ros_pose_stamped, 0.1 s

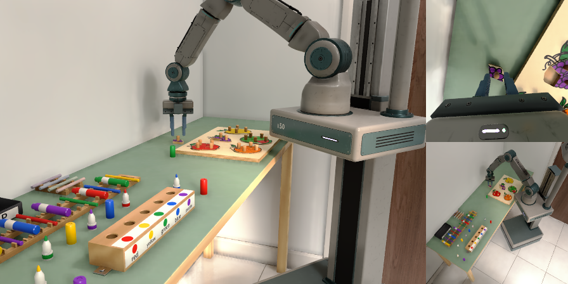R 327 -466 41, 0 0 -100, -91 42 0, 30. Base. Camera 982 878 369, -50 -83 -24, -86 51 1
pose: {position: {x: 0.3272, y: -0.4658, z: 0.0405}, orientation: {x: 0.540, y: -0.841, z: 0.002, w: 0.000}}
gripper: {position: 0.0301}
base: {forward: 0.0000, left: 0.0000, turn_left: 0.000}

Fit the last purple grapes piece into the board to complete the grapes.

pose: {position: {x: 0.3273, y: -0.4659, z: 0.0284}, orientation: {x: 0.540, y: -0.841, z: 0.003, w: 0.000}}
